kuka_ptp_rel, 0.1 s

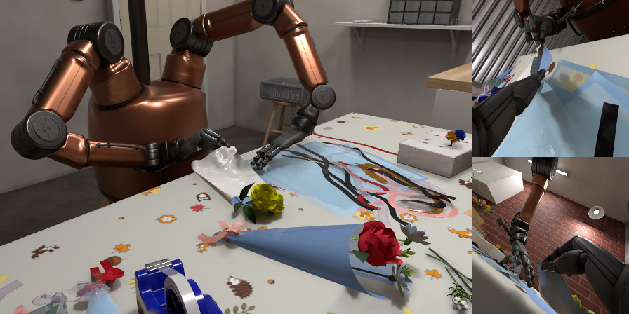R joints 68 100 26 127 -89 -68 -55, 372 -23 805, 80 51 -31, 31 8 95, 0, tips 11 36 105, 14 43 105, 6 37 57, -8 35 51. L joints -2 66 -13 82 38 55 -140, 480 73 746, -2 -8 -100, 31 95 -8, 23, tips 46 -87 62, 22 -120 81, 4 -125 91, -15 -121 82. Torso joints 70. Camera 1054 -745 1148, -62 70 -35, 74 67 1

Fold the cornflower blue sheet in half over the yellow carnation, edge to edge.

R: PTP_REL {A1 0.01, A2 -0.03, A3 0.00, A4 -0.04, A5 -0.02, A6 0.00, A7 0.09}
L: PTP_REL {A1 -0.41, A2 -0.47, A3 0.54, A4 1.94, A5 0.44, A6 -1.56, A7 -0.36}
L: GRIP(23.5)
